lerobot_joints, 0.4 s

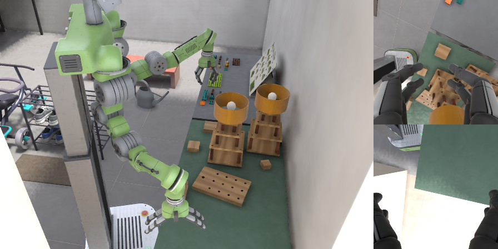R joints 62 -33 79 62 127 138 71, 252 -511 219, 0 0 -100, 100 -9 0, 126, tips 19 -101 127, 18 102 129, -18 102 129, -18 -102 129. L joints 16 11 80 21 120 148 -74, 558 332 348, 0 -1 -100, 100 3 0, 50, tips 18 33 146, 18 -33 146, -18 -33 147, -18 33 146. Torso joints 775. Base. Camera 150 -1242 1228, 15 79 -59, 98 -18 1
{"right_j1.pos": 61.5, "right_j2.pos": -32.9, "right_j3.pos": 79.4, "right_j4.pos": 61.6, "right_j5.pos": 127.4, "right_j6.pos": 138.2, "right_j7.pos": 71.0, "right_grip.pos": 100, "right_thumb_x.pos": 18.8, "right_thumb_y.pos": -101.2, "right_thumb_z.pos": 127.0, "right_index_x.pos": 18.4, "right_index_y.pos": 101.8, "right_index_z.pos": 128.9, "right_middle_x.pos": -18.4, "right_middle_y.pos": 102.1, "right_middle_z.pos": 128.7, "right_ring_x.pos": -18.4, "right_ring_y.pos": -102.5, "right_ring_z.pos": 128.8, "left_j1.pos": 16.0, "left_j2.pos": 11.1, "left_j3.pos": 80.4, "left_j4.pos": 21.1, "left_j5.pos": 120.4, "left_j6.pos": 147.8, "left_j7.pos": -74.0, "left_grip.pos": 40, "left_thumb_x.pos": 18.4, "left_thumb_y.pos": 32.8, "left_thumb_z.pos": 146.3, "left_index_x.pos": 18.4, "left_index_y.pos": -33.0, "left_index_z.pos": 146.3, "left_middle_x.pos": -18.4, "left_middle_y.pos": -32.8, "left_middle_z.pos": 146.9, "left_ring_x.pos": -18.4, "left_ring_y.pos": 33.3, "left_ring_z.pos": 146.2, "t1.pos": 774.8, "forward.pos": 0.0, "left.pos": 0.0, "turn_left.pos": 0.0}

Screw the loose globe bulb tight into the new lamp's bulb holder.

{"right_j1.pos": 61.5, "right_j2.pos": -32.9, "right_j3.pos": 79.4, "right_j4.pos": 61.6, "right_j5.pos": 127.4, "right_j6.pos": 138.2, "right_j7.pos": 71.0, "right_grip.pos": 100, "right_thumb_x.pos": 18.8, "right_thumb_y.pos": -101.3, "right_thumb_z.pos": 126.9, "right_index_x.pos": 18.4, "right_index_y.pos": 102.3, "right_index_z.pos": 128.5, "right_middle_x.pos": -18.4, "right_middle_y.pos": 101.9, "right_middle_z.pos": 129.2, "right_ring_x.pos": -18.4, "right_ring_y.pos": -102.4, "right_ring_z.pos": 128.8, "left_j1.pos": 17.6, "left_j2.pos": 10.6, "left_j3.pos": 77.7, "left_j4.pos": 24.0, "left_j5.pos": 120.9, "left_j6.pos": 146.7, "left_j7.pos": -69.3, "left_grip.pos": 40, "left_thumb_x.pos": 18.1, "left_thumb_y.pos": 32.7, "left_thumb_z.pos": 146.1, "left_index_x.pos": 18.4, "left_index_y.pos": -32.8, "left_index_z.pos": 146.3, "left_middle_x.pos": -18.4, "left_middle_y.pos": -32.7, "left_middle_z.pos": 146.9, "left_ring_x.pos": -18.4, "left_ring_y.pos": 33.1, "left_ring_z.pos": 146.2, "t1.pos": 775.1, "forward.pos": 0.2, "left.pos": 0.1, "turn_left.pos": 0.0}
